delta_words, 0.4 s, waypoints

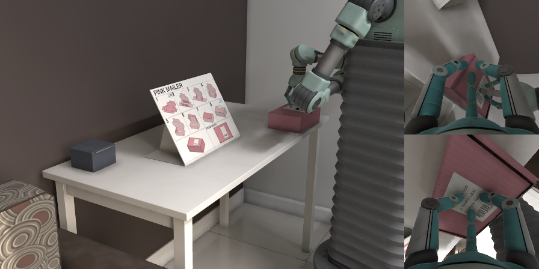R 442 525 2128, -1 100 0, 82 1 -57, 36, tips 0 -26 146, 23 13 146, -23 13 146. L 390 468 1961, -74 47 49, -39 -88 26, 17, tips 0 17 147, 14 -8 147, -15 -8 146. Base. Camera 1373, 0 30 95, 100 0 0

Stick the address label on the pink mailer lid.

R right 16 up 10 near 12 tipaway 0 open 1t500499501i500500500m499500500 L left 12 up 2 near 8 tipaway 0 open 1t500501500i500500500m500500500 B500500500
